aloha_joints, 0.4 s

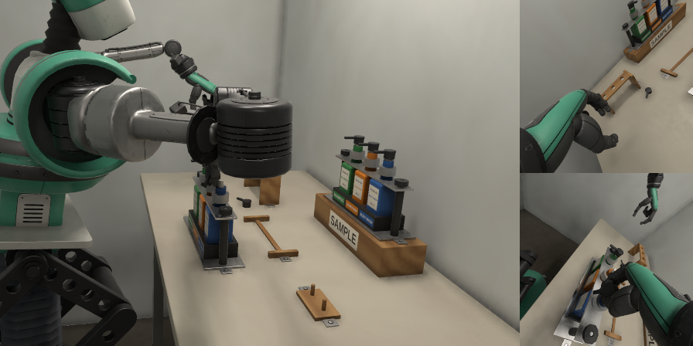R joints 104 63 -93 137 93 -51 1, 345 -48 973, 0 3 -100, 29 96 3, 0, tips 14 45 120, 23 52 124, 6 55 123, -10 43 56, -22 42 50. L joints 112 85 -93 101 99 -64 -9, 508 389 1031, 0 0 -100, -91 42 0, 45, tips 15 -17 124, 24 -77 125, 6 -77 126, -10 -40 66, -22 -39 59. Torso joints 233. Base. Camera -92 -1017 1293, 48 84 -27, 88 -48 6
[1.962, 1.483, -1.625, 1.766, 1.729, -1.124, -0.156, 0.47, 0.015, -0.017, 0.124, 0.024, -0.077, 0.125, 0.006, -0.077, 0.126, -0.010, -0.040, 0.066, -0.022, -0.039, 0.059, 1.810, 1.093, -1.622, 2.386, 1.624, -0.885, 0.021, 0.00, 0.014, 0.045, 0.120, 0.023, 0.052, 0.124, 0.006, 0.055, 0.123, -0.010, 0.043, 0.056, -0.022, 0.042, 0.050, 0.233, 0.000, 0.000, 0.000]

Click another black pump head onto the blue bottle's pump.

[1.962, 1.483, -1.625, 1.767, 1.729, -1.124, -0.155, 0.47, 0.015, -0.017, 0.124, 0.023, -0.077, 0.125, 0.006, -0.077, 0.126, -0.010, -0.040, 0.066, -0.021, -0.039, 0.059, 1.844, 1.092, -1.575, 2.379, 1.689, -0.927, 0.020, 0.00, 0.017, 0.057, 0.115, 0.020, 0.040, 0.118, 0.005, 0.047, 0.118, -0.010, 0.043, 0.056, -0.021, 0.041, 0.051, 0.233, 0.000, 0.000, 0.000]
